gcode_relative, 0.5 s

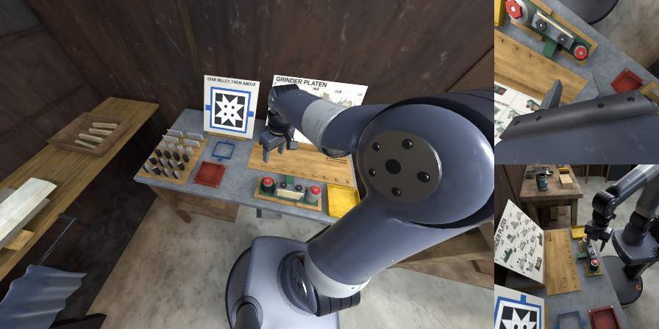R 407 162 235, 0 0 -100, -75 66 0, 60. Base. Camera 12 170 703, 57 13 -81, 22 -97 0

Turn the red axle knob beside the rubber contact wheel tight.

M2
